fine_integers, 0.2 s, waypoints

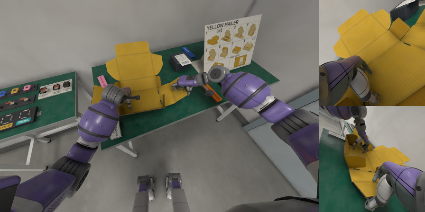R 519 -146 833, 9 15 -98, 45 88 18, 20, tips 16 21 110, 17 69 109, 6 44 71, -10 40 63. L 503 140 795, -2 -1 -100, -100 -9 2, 40, tips 13 -8 123, 15 -82 122, 6 -43 74, -10 -40 66. Base. Head -4 59. Camera 145 -5 1316, 52 -4 -86, -7 -100 0
51913,-14630,83341,7175,29949,2620,2018,1579,2114,11010,1682,6889,10888,647,4376,7092,-990,4024,6302,50267,14036,79485,23036,-21071,-125,3951,1309,-829,12258,1526,-8236,12179,617,-4325,7423,-952,-3999,6630,0,0,0,-693,10285

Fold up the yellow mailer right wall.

51900,-14068,83961,6835,30221,2333,2014,1479,1614,10610,1582,7689,10788,647,4376,7392,-990,4024,6602,50116,14118,78229,22953,-20997,-483,5647,1443,-192,12278,1426,-10436,12079,617,-4331,7445,-951,-4003,6651,5,7,1,-686,10275
